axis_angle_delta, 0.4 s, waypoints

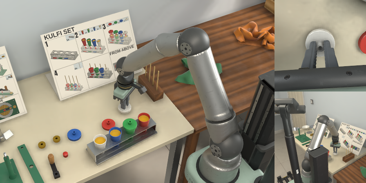R 203 -446 35, 0 0 -100, 87 50 0, 13. Base. Camera 759 550 1299, -37 -59 -72, -87 49 4

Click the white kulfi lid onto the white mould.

position: 9.8 8.0 8.3; rotation: 0.35 0.46 0.81 0.1; gripper: 0.0
base: 0.0 0.0 0.0
